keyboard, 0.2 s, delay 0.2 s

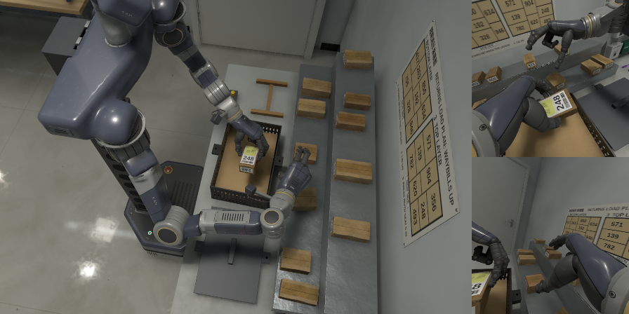R 178 1029 536, 9 65 76, 58 -65 49, 90, tips 15 -6 125, 23 99 126, 7 99 125, -10 40 66, -22 39 60. L 51 1088 597, 1 89 -45, -96 13 23, 50, tips 14 -14 124, 24 -79 126, 6 -79 125, -10 -42 56, -22 -42 51. Base. Camera 1312, 0 88 47, 100 0 0

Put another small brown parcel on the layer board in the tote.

R> d3 f11 s5 k7 q3 l3 x1 L> a10 f31 s10 i4 j2 x15
